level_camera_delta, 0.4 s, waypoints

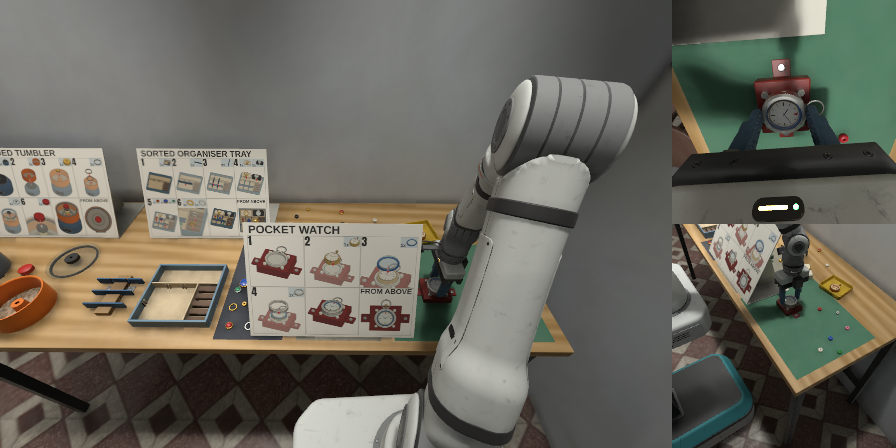R 287 668 457, 0 100 0, -1 0 100, 55. Base. Camera 716, 0 69 72, 100 0 0

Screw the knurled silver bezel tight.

R501500500499595500491
